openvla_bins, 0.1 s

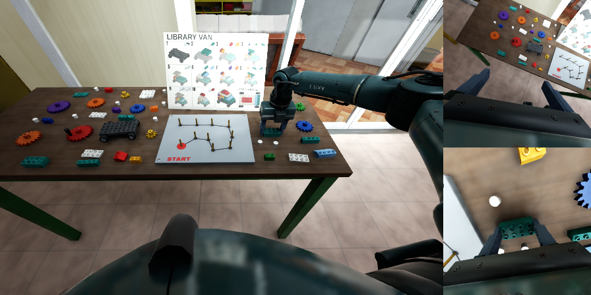R 191 -62 683, 0 68 73, 100 -1 1, 63. L -460 -92 158, -12 16 98, 98 -14 14, 110. Base. Head -11 47. Camera 476, 0 -68 -73

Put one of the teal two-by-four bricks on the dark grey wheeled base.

128 120 120 128 124 124 121 128 128 128 128 128 128 255 128 128 128 128 128
